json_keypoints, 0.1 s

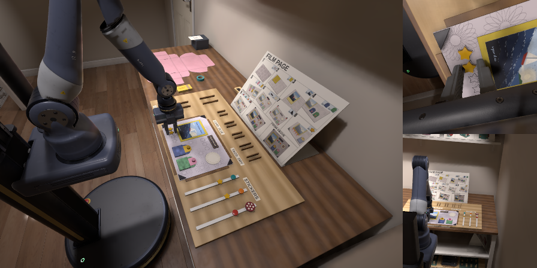R 388 21 33, 0 0 -100, 100 1 0, 24. Base. Camera 307 -550 594, 25 65 -72, 94 -35 1
{"arm": {"points": [387.5, 20.4, 152.8, 365.8, 20.4, 32.7, 409.7, 20.7, 32.8]}, "base": [0.0, 0.0, 0.000]}

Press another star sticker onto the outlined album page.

{"arm": {"points": [390.8, 10.3, 176.0, 369.3, 10.5, 55.9, 413.2, 10.8, 56.1]}, "base": [0.2, 0.1, 0.000]}
